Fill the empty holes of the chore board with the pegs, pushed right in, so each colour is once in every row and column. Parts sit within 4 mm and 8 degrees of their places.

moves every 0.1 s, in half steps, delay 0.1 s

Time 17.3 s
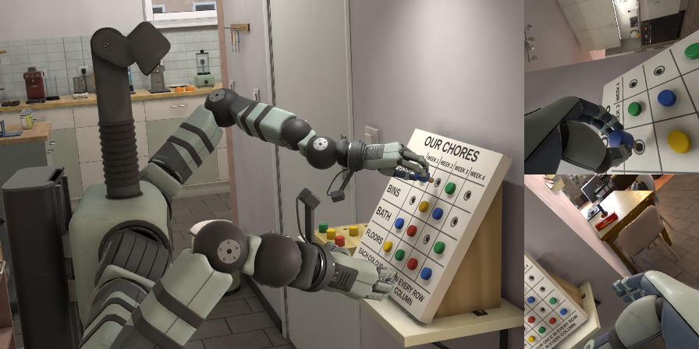C513 R533594496521518596586543473081t513490603i518589604m503590605r489590602e449610441 L579587600584550521452548574016t513475604i520446605m505446605r492463546e478553658

L515510507
L513508506
L509508507
hold
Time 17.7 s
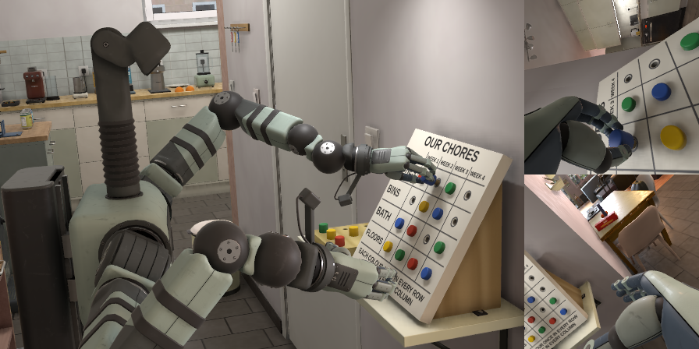C513 R533594496521518596586543473081t513490603i518589604m503590605r489590602e449610441 L583589601584549522453549573016t513475604i519446605m505446605r492463546e481554657

hold
hold
L508508506t501479492i499512496m500511495
L515512507t502477492
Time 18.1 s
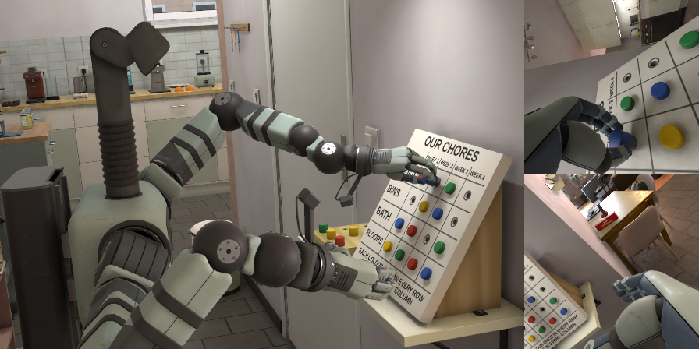C513 R533594496521518596586543473081t513490603i518589604m503590605r489590602e449610441 L583589601584549522453549573016t513475604i520446605m505446605r492463546e481555657

L518514508t502477491i498512496m500512495
L519512510
L512510509
hold
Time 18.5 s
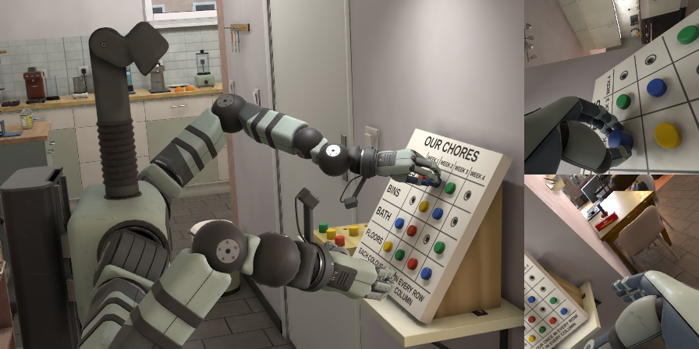C513 R533593496521518596586543474081t513490603i518589604m503590605r489590602e450610441 L585591602585549522453549574015t512475604i520447605m505446604r492463546e482556656

hold
L505506507t502482494i499509497m500508496
L499502504t501494498i500503499m500503499e499504504
L497498503t500501500i500499500m500500501
